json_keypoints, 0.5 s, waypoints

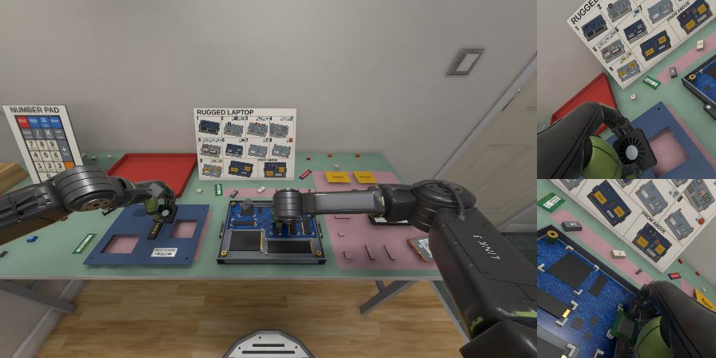R 480 -34 800, -1 -1 -100, 100 -2 -1, 20, tips 17 23 107, 17 70 108, 6 45 64, -10 42 58, -22 41 52. L 430 303 905, 0 0 -100, -100 0 0, 40, tips 16 -21 125, 25 -75 125, 6 -76 125, -10 -43 56, -22 -42 51. Base. Head 0 42. Camera 106 2 1322, 74 0 -67, 0 -100 0
{"right": {"points": [481.2, -32.7, 920.1, 460.3, -33.2, 800.3, 500.0, -34.2, 800.0], "thumb": [16.7, 22.8, 106.5], "index": [17.2, 70.2, 107.5], "middle": [6.2, 44.8, 64.0], "ring": [-9.7, 41.6, 57.6], "little": [-21.8, 41.4, 52.4]}, "left": {"points": [430.4, 302.7, 1024.7, 400.0, 302.6, 904.8, 459.8, 302.8, 904.5], "thumb": [15.5, -20.7, 124.6], "index": [24.8, -74.9, 125.4], "middle": [6.3, -76.0, 124.9], "ring": [-9.9, -42.9, 56.2], "little": [-21.8, -41.6, 50.8]}, "base": [0.0, 0.0, 0.000], "head": [0.000, 0.734]}

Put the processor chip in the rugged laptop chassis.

{"right": {"points": [481.0, -32.6, 918.9, 462.1, -33.2, 799.1, 497.8, -34.1, 798.8], "thumb": [16.5, 24.8, 106.4], "index": [17.2, 68.3, 107.5], "middle": [6.2, 44.9, 64.0], "ring": [-9.7, 41.7, 57.3], "little": [-21.5, 41.5, 52.5]}, "left": {"points": [430.1, 302.5, 1024.9, 407.2, 302.6, 905.0, 451.9, 302.7, 904.8], "thumb": [21.4, -65.6, 104.7], "index": [22.0, -53.5, 120.0], "middle": [5.6, -56.6, 118.3], "ring": [-10.0, -43.2, 56.1], "little": [-21.5, -41.6, 50.7]}}
